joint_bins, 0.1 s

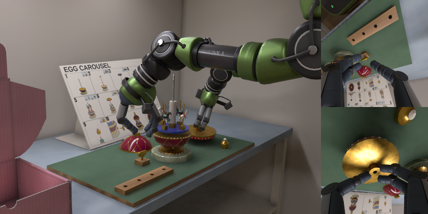R joints -9 3 75 -27 -50 -100, 546 -149 58, 17 30 -94, -63 77 13, 14, tips 0 -16 128, 12 18 131, -12 13 128. L joints -1 -12 104 -27 -56 -109, 487 231 143, 28 -20 -94, 57 82 0, 20, tips 0 -1 141, 12 -38 147, -12 -38 147. Torso joints 814. Base. Camera -168 923 422, 62 -75 -22, -77 -64 3

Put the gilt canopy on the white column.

124 128 140 130 116 124 0 128 128 128 128 128 128 128 128 128 128 128 128 128 128 128 39 128 128 128 128 128 128 128 128 128 128 128 128 128
